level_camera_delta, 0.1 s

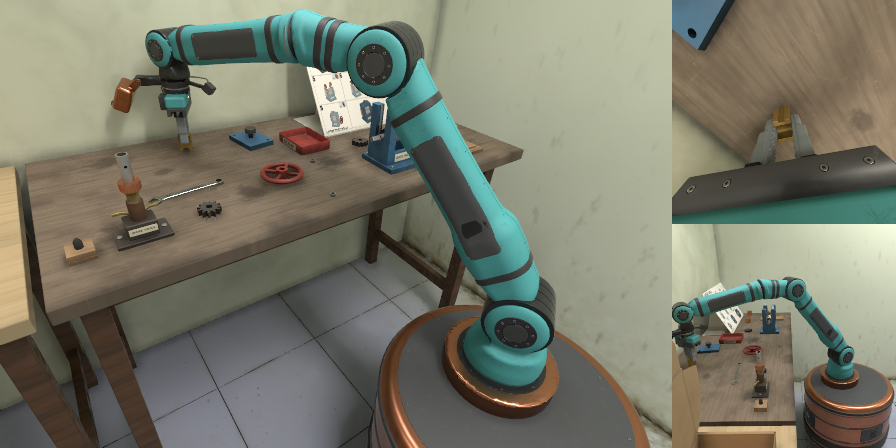R -391 414 1021, 0 100 0, 19 0 -98, 21. Base. Camera 1257, 2 55 83, 100 -4 0

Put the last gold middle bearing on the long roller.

R534456497500510500480 B500500500
